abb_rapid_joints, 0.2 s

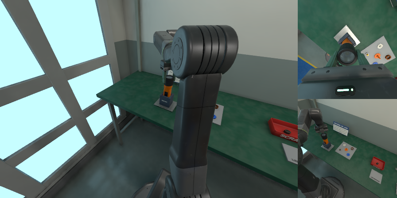R joints -40 26 61 0 93 166, 488 274 194, 0 0 -100, 81 -59 0, 56. Torso joints 256. Base. Camera -96 48 512, 67 43 -60, 54 -84 0
MoveAbsJ [-39.9,25.5,61.1,0.0,93.2,165.9], vmax, fine, tool0;
g_MoveTo 56.3;
Set_torso [256.4];
Set_base [0.0,0.0,0.0];

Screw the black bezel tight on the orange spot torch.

MoveAbsJ [-39.9,25.6,61.0,-0.1,93.3,166.6], vmax, fine, tool0;
g_MoveTo 71.3;
Set_base [0.0,0.1,0.0];
